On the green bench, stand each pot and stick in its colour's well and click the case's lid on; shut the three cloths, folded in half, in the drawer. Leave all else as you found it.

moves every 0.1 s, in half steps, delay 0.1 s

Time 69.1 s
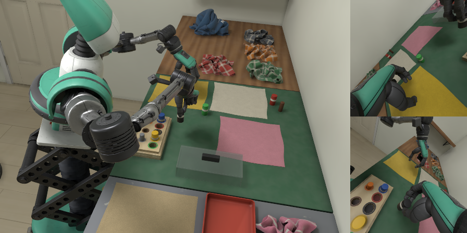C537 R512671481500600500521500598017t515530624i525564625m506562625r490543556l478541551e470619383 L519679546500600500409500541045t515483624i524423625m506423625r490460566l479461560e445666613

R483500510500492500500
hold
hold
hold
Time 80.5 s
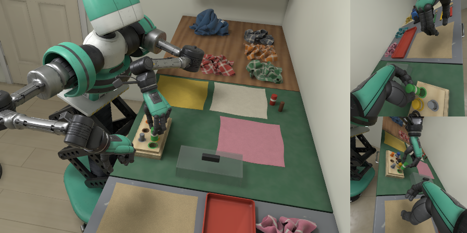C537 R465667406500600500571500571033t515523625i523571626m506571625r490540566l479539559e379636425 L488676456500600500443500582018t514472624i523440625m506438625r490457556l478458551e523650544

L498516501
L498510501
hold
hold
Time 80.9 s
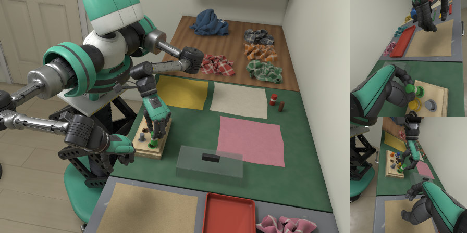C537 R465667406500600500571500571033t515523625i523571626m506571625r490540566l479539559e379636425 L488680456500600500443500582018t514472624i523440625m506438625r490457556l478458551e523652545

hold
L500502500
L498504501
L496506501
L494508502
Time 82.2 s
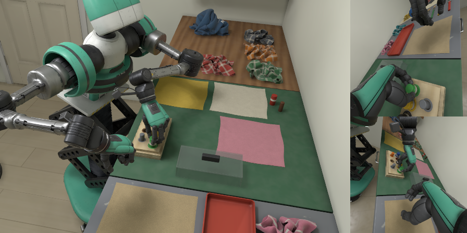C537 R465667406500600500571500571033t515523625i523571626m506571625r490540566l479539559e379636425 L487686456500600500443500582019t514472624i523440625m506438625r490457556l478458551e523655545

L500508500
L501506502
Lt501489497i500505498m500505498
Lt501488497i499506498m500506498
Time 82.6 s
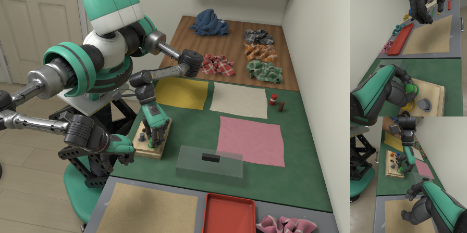C537 R465667406500600500571500571033t515523625i523571626m506571625r490540566l479539559e379636425 L487687456500600499443500582018t515472624i523439625m506438625r490457556l478458551e523656545

Lt501487496i499507498m500507497
hold
Lt500490497i499505498m500505498
Lt500497500i500502500m500502500
Lt500501500i500499500m500499500
Lt500501500i500498500m500498500
Lt500501500i500498500m500498500
Lt500502500i500497500m500498500
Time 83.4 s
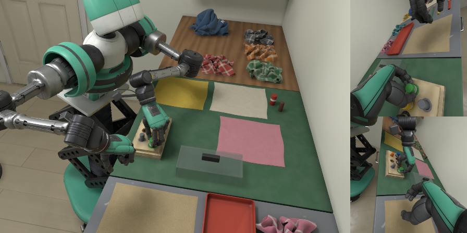C537 R465667406500600500571500571033t515523625i523571626m506571625r490540566l479539559e379636425 L487688456500600500443500582022t515474624i524438625m506436625r490457556l478458551e523656545

Lt500505500i500493500m500494500r500501501l500501501
Li500493500m500494500r500501502
Lt500502500r500502506l501502505
Lr500501504l501501504
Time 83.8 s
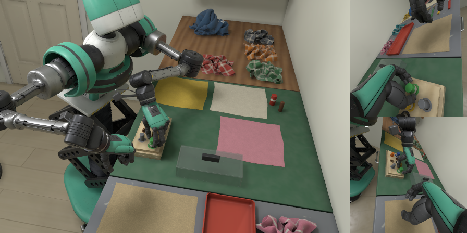C537 R465667406500600500571500571033t515523625i523571626m506571625r490540566l479539559e379636425 L487688456500600500443500582033t515478624i524430625m506430625r490458559l478460553e523656545

Li500499500r500501507l501502504
Ll501500504
Lr500501503
Lr500500502l500500502
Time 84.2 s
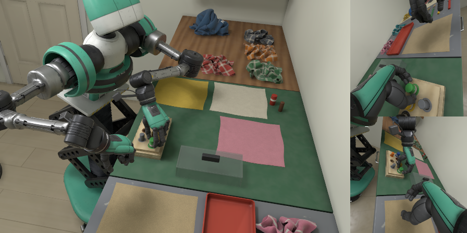C537 R465667406500600500571500571033t515523625i523571626m506571625r490540566l479539559e379636425 L487688456500600500443500582033t515478624i524429625m506430625r490459565l479461558e523656545

Ll500500501
L498498501t500503500i500497500m500496500
L498494501t500506500i500494500m500493500
L500486500
L500472500e502480496
L501460502
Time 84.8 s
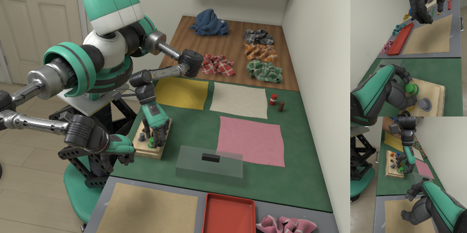C537 R465667406500600500571500571033t515523625i523571626m506571625r490540566l479539559e379637425 L487686456500600500443500582045t515483624i524424625m506423625r490459566l478461559e523654545

L509452506500498500500
L520450513
L543464529500494500500
L566482543500488500500
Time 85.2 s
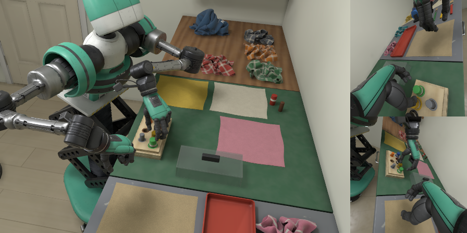C537 R465667406500600500571500571033t515523625i523571626m506571625r490540566l479539559e379637425 L489677457500600500442500582046t515483624i524423625m506423625r490459566l478461559e524651546

L578496549500486500500
L579498551500486500500e533502565
L579500551500488500500e529500567
L579500551502488499500
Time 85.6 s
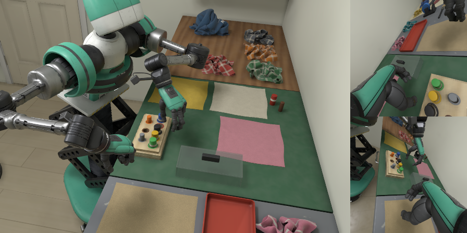C537 R465667406500600500571499571033t515523625i523571626m506571625r490540566l479539559e379637425 L504675467500600499435500576046t515483624i524423625m506423625r490459566l478461559e531651557

L579502551502488499500
L578500549500486500500
L578500549500486500500
L578498549500488500500
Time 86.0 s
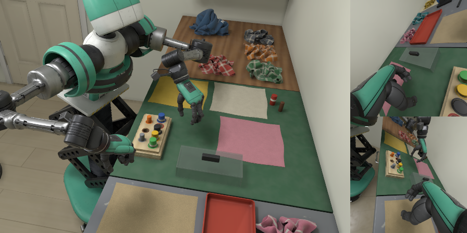C537 R465667406500600500571499571033t515523625i523571626m506571625r490540566l479539559e379637425 L521675477500600499429501570046t515483624i524423625m506423625r490459566l478461559e535652571

L579498551502488499500e509496561
L579500551502488499500e507494562
L578500549500488500500
L578500549500486500500
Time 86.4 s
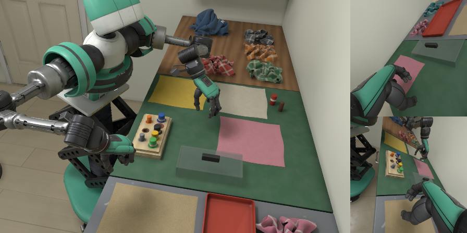C537 R465667406500600500571499571033t515523625i523571626m506571625r490540566l479539559e379637425 L537675488500600500423500563046t515483624i524423625m506423625r490459566l478461559e537652584

L579498551500486500500
L577498552500488500500
L577500552500488500500
L578500549502486499500
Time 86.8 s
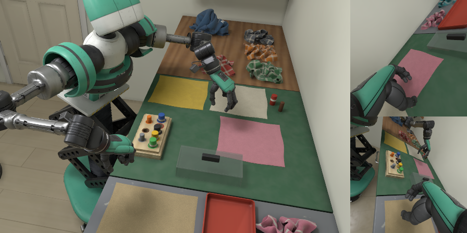C537 R465667406500600500571499571033t515523625i523571626m506571625r490540566l479539559e379637425 L554675498500600499417500556046t515483624i524423625m506423625r490459566l478461559e537653595

L578500549502486499500e496490534
L578500549500488500500
L578498549500488500500
L579498551500488500500
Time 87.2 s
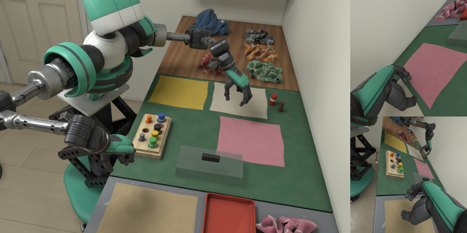C537 R465667406500600500571499571033t515523625i523571626m506571625r490540566l479539559e379637425 L570676508500600500412500548046t515483624i524423625m506423625r490459566l478461559e536651602

L579500551500486500500
L576500550499486498500
L576498551499488498500
L578500549502488499500
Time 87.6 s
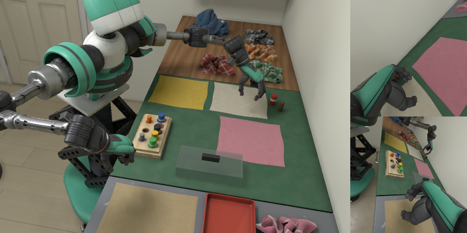C537 R465667406500600500571500571033t515523625i523571626m506571625r490540566l479539559e379637425 L589676520500600500408500538046t515483624i524423625m506423625r490459566l478461559e535651607

L578500549502486499500e501490502
L578500549499486498500e502488499
L579498551499488498500
L575500549500488500500
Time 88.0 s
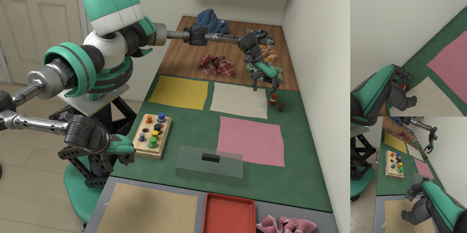C537 R465667406500600500571500571033t515523625i523571626m506571625r490540566l479539559e379637425 L603676529500600500405500531046t515483624i524423625m506423625r490459566l478461559e535650607

L566508543502490499500
L554516534501492497500
L537522524
L523526513
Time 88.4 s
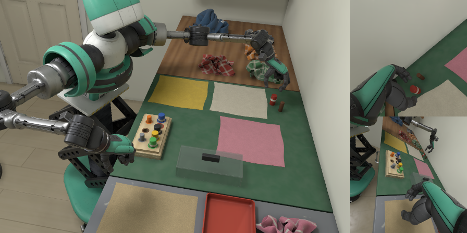C537 R465667406500600500571500571033t515523625i523571626m506571625r490540566l479539559e379636425 L618678539500600500403500523046t515483624i524423625m506423625r490459566l478461559e536650604

L513520508
L506514506
L502506503
hold
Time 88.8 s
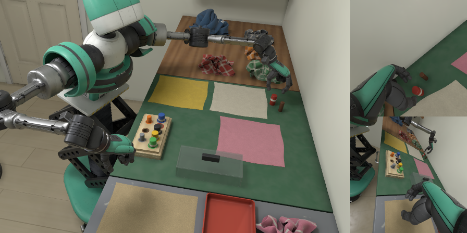C537 R465667406500600500571500571033t515523625i523571626m506571625r490540566l479539559e379636425 L621682541500600500403500523046t515483624i524423625m506423625r490459566l478461559e536651604

hold
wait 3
L499498498
hold
hold
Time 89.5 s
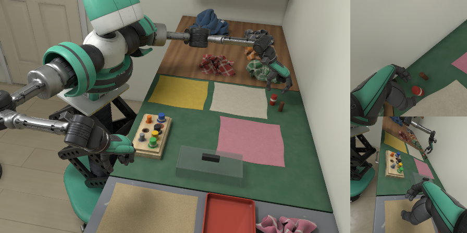C537 R465667406500600500571500571033t515523625i523571626m506571625r490540566l479539559e379636425 L621682540500600500403500523046t515483624i524423625m506423625r490459566l478461559e536651604

hold
L500502500t500498500
L500506500t500493500i500503500m500502500r500500499l500500499
L500512500t500498500i500502500r500501500l501500500
L500516500t500497500
L500522500t500502500m500501500l500500501
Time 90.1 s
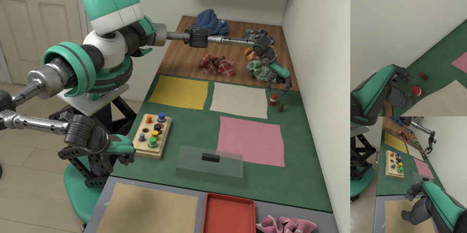C537 R465667406500600500571500571033t515523625i523571626m506571625r490540566l479539559e379636425 L621683540500600500403500523040t515479624i524425625m506424625r490460566l479461559e536651604

L500524500498498501500
L498524501
L500520500r500499500
L500514500
